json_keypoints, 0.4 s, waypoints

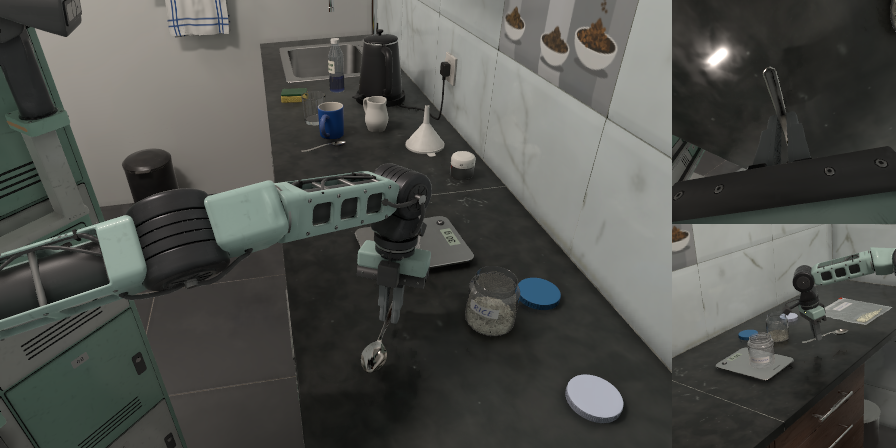R 581 457 48, 5 -19 -98, 96 28 0, 9. Camera 895 -84 659, -51 65 -56, 81 59 -4
{"arm": {"points": [574.0, 479.1, 166.0, 566.8, 452.5, 48.3, 594.5, 460.6, 48.3]}}

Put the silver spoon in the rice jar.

{"arm": {"points": [616.7, 472.0, 263.8, 601.9, 497.5, 147.0, 621.4, 502.2, 147.3]}}
